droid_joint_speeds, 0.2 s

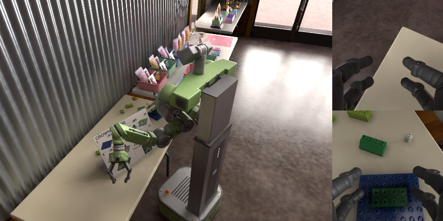R joints -12 -37 57 93 18 -90 130, 520 -140 60, 64 -1 -77, -3 -100 0, 76, tips 18 -46 147, 18 46 147, -18 46 146, -18 -47 146. L joints 70 -38 96 73 91 136 -95, 73 606 228, -45 46 -77, 71 71 0, 43, tips 18 30 146, 18 -30 147, -18 -30 147, -18 30 147. Torso joints 594. Base. Camera -607 1069 1279, 50 -62 -60, -77 -64 1

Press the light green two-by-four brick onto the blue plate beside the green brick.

[-0.17, 0.61, 0.09, -0.60, -0.16, -0.23, 0.44, 0.40, 0.000, 0.000, 0.000, 0.000, 0.000, 0.000, 0.000, 0.000, 0.000, 0.000, 0.000, 0.000, 0.00, 0.00, 0.00, 0.00, 0.00, 0.00, 0.00, 0.66, 0.000, 0.000, 0.000, 0.000, 0.000, 0.000, 0.000, 0.000, 0.000, 0.000, 0.000, 0.000, 0.000, 0.000, 0.000, 0.00]
